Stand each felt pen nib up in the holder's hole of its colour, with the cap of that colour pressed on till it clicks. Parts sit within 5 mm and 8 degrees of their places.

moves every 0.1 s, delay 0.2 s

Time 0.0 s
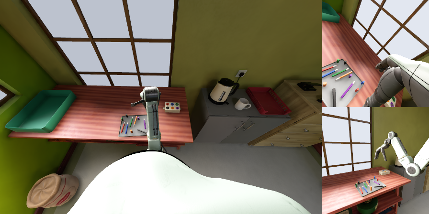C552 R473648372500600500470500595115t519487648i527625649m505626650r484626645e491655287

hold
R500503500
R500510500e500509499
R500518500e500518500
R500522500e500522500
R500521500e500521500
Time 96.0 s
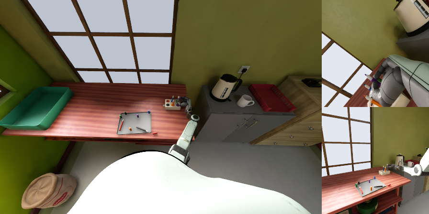C552 R539681418424514564565510575000t522542628i525568631m508554577r486551569e521651287

R499499502
R500500501
R500501500501500500500
hold
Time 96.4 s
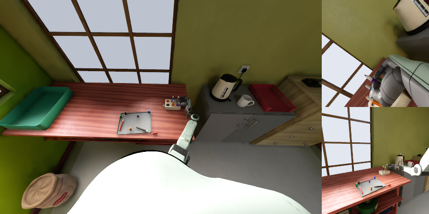C552 R539681419424513564565511575000t522542628i525568631m508554577r486551569e521651288

R500502499502500500500
R501503498
R501502498501500500500
R500501499
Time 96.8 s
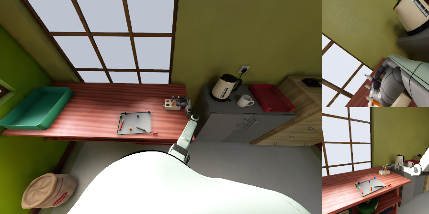C552 R539682418424512564565509576000t522542628i525567630m508554577r486551569e521651288

hold
hold
hold
R500505499501500501500
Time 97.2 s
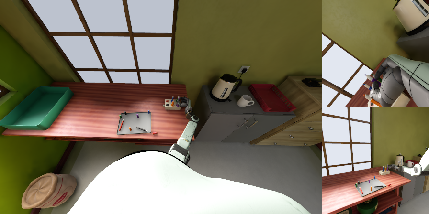C552 R539682418424511564565509576000t522542628i525567630m508554577r486551569e521651288

R500511498502500501500
R501513498502500500500
R501512498502500500500
R500509499
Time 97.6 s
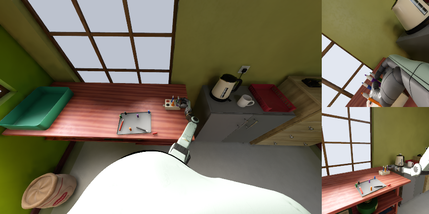C552 R539686418424509564565507576000t522542628i525567630m508554577r486551569e522649290

R500506499t501502499i501497498
R500504500t500501500i500499500
Rt500499500i500501500
R500501500
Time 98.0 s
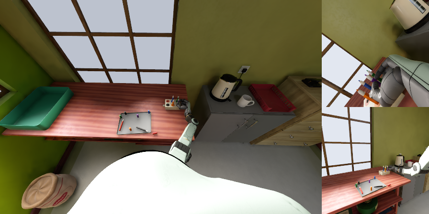C552 R539689417424508564565507576000t522541628i525568631m508554577r486551569e523648292

Rt500499500i500501500
Rt500498500i500502500
Rt500496500i499503500
Rt500493501i499508500m500499504r500499503
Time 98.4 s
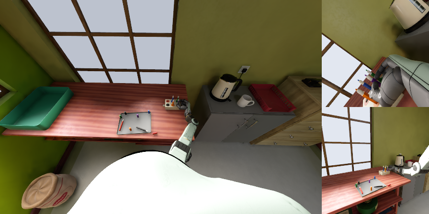C552 R539690417424508564565507576002t522540628i525569631m508554577r486551569e524648292

Rt500496500m500500507r500499506
Rm500500507r500498508
Rm500500507r500499506
Rm500499505r500499504
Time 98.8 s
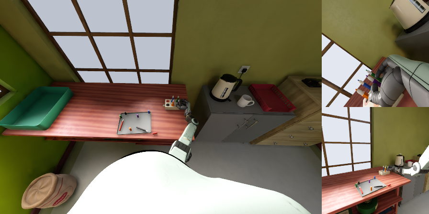C552 R539689417424508564565507576011t522535629i524577631m508553585r487549576e524648292

Rt501500500m500500503r500500502
Rm500500502r500500502
hold
R501499499
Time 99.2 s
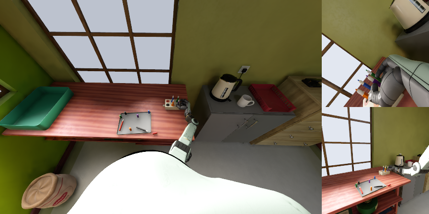C552 R539689417424508564565507576011t522535629i524577631m508553589r487549579e524648292

R508494493
R514490485501498498500
R510487476503493494500
R500485471505489490500
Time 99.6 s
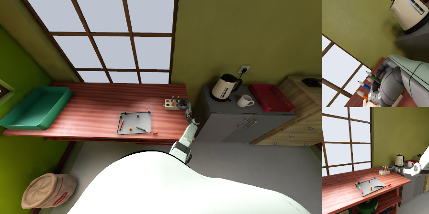C552 R543687414423509563564505577011t522535629i524577631m508553589r487549580e524649288

R486488472506487489500
R474492475506486488500
R467496480506485488500
R465497483506485489500
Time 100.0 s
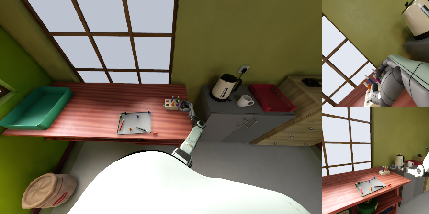C552 R537683401415518550549490587011t522535629i524577631m508553589r487549580e522653281

R465499485506486489500
R464500486506486489500
R462500487506486489500
R462500488506486488500
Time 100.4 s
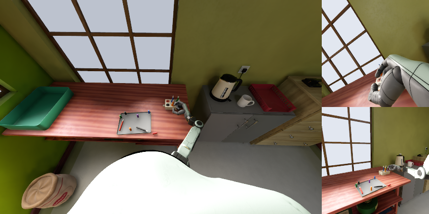C552 R519683393411532532524474594011t522535629i524577631m508553589r487549580e519655279

R462501488506486488500
R462501489506486489500
R462501490506486489500
R462502490505486489500
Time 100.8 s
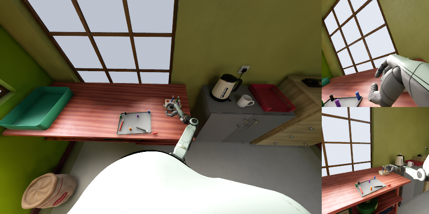C552 R505684388412544518502464593011t522535629i524577631m508553589r487549580e514657278

R462502490505486489500
R461502490506486489500
R461503490506487488500
R461503491505487488500
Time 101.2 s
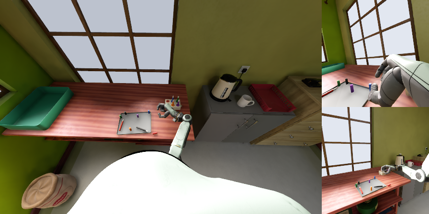C552 R488685383419559505475459588011t522535629i524577631m508553589r487549580e510658278

R461502491505486489500
R461503491506486489500
R461504492506487489500
R460504491505487489500
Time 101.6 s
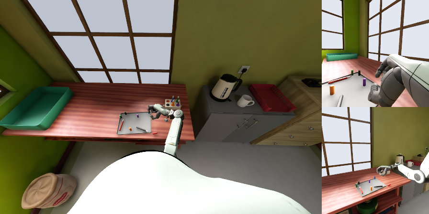C552 R471687378432573495450459576011t522535629i524577631m508553589r487549580e504658279

R460503491505487489500
R461504492506487489500
R461505492506487489500
R460506491506487489500
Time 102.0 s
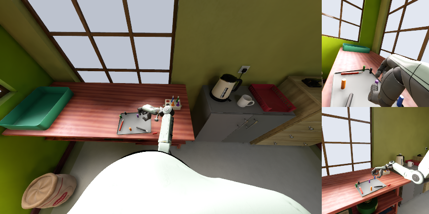C552 R452690374449586489427465558011t522535629i524577631m508553589r487549580e499658281

R460506491505487489500
R460506491505486488500
R460507492506486488500
R461507492506487489500
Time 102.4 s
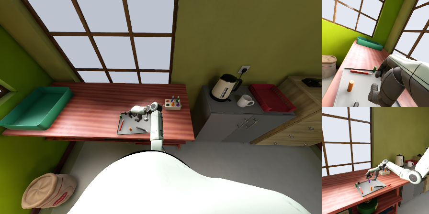C552 R437693371466593487413474541011t522535629i524577631m508553589r487549580e491656285

R461509491506487489500
R462510492506488489500
R468510493504490491500
R477509495503492494500
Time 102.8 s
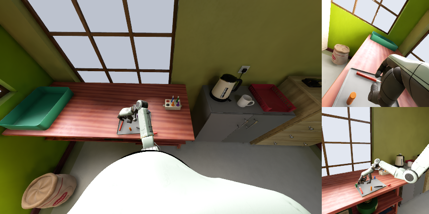C552 R420698367486599491403488521011t522535629i524577631m508553589r487549580e482653289

R487507497503495496500
R494505499502497498500
R498503499
R499502500500499500500
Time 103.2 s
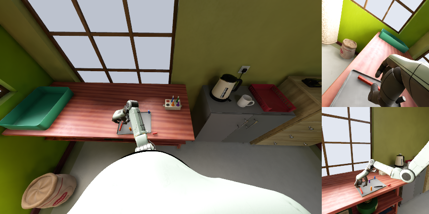C552 R413701366494600494401495511011t522535629i524577631m508553589r487549580e477652291

hold
R500500500
hold
hold
R501508502500501499500
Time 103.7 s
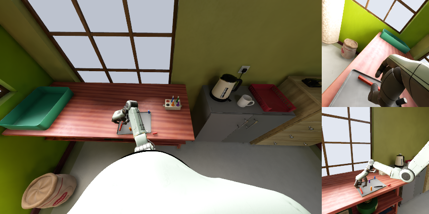C552 R413702366494600494401495511011t522535629i524577631m508553589r487549580e477652291

R501516503
R502516502
R503511501
R504506500
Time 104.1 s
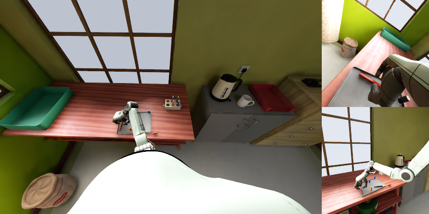C552 R414707367495600493401496511011t522535629i524577631m508553589r487549580e477651291

R506503500
R507503499
R508503499
R508502499
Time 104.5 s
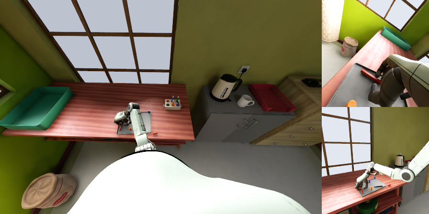C552 R416709366495600494401496511011t522535629i524577631m508553589r487549580e478652291

R506501500
R504500500
R501499500
R498497502
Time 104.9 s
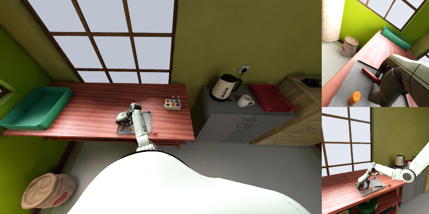C552 R419710366495600494401496511011t522535629i524577631m508553589r487549580e479653290

R496495506
R497494511
R499494514
R501496512
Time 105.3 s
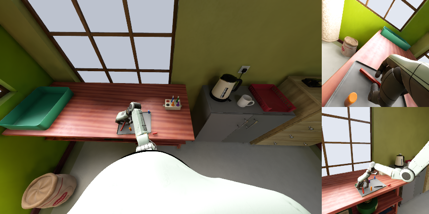C552 R418708369495600494401496511011t522535629i524577631m508553589r487549580e478651293

R501499507
R500499503
R500499501
hold
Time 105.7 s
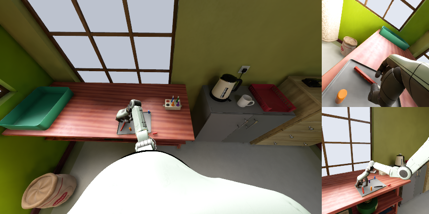C552 R418707373495600494401496511011t522535629i524577631m508553589r487549580e478649296

hold
R501503500500506500500
R502506500500511500500
R502506499500511500500
R502505499500509500500
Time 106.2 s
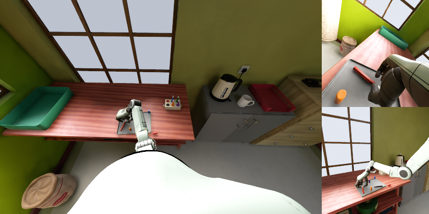C552 R418708373495600494402496518011t522535629i524577631m508553589r487549580e479651293

R501505500500505500500
R500505500
R500503500
R500502500
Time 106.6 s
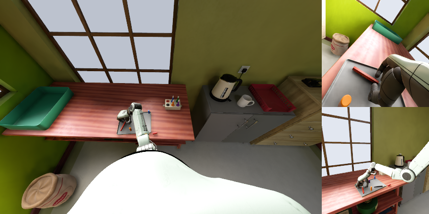C552 R419710373494600494404496528011t522535628i524577631m508553589r487549580e479652291

Rt500501501i500498500
Rt500504501i501495500
hold
Rt500504500i501495500
Ri500495500
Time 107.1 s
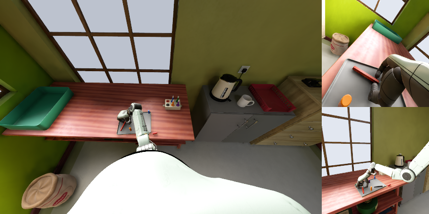C552 R419710373494600494404496528007t523537628i524574631m508553589r487549580e479652291

Ri500495500
Rt499501501i500495500
Rt500499500i500498499r500500499
Rt500501499i500498498m500500496r500500496
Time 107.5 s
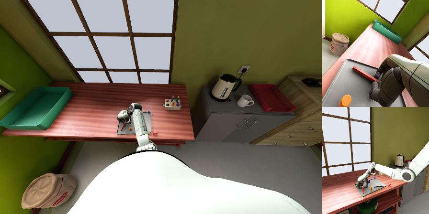C552 R419710373494600494404496528002t523540628i524569631m508553589r487549580e479652291

hold
Rt500504499i501496499m500500496r500500496
Rm500500496r500500497
Rm500500496r500500497
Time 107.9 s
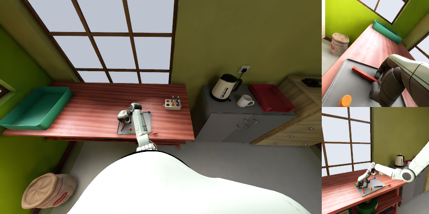C552 R419710373494600494404496528002t522540628i525568630m508553586r487549576e479652291

Rm500500496r500501497
Rm500500496r500501497
hold
R500499500i500496498m500501497r500501498
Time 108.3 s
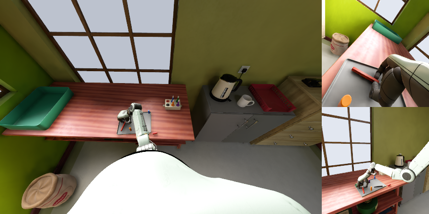C552 R419710373494600494404496528001t522540628i525568631m508553581r487549572e479652291

R500496500
R500493500
R500491500t501504499i501496499r500501499
R500490500
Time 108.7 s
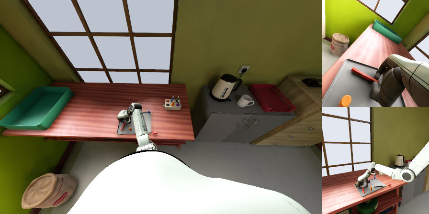C552 R419708373494600494404496528000t522541628i525567630m508554577r486550570e479652290

R500491500
R500493500
R500496500
hold
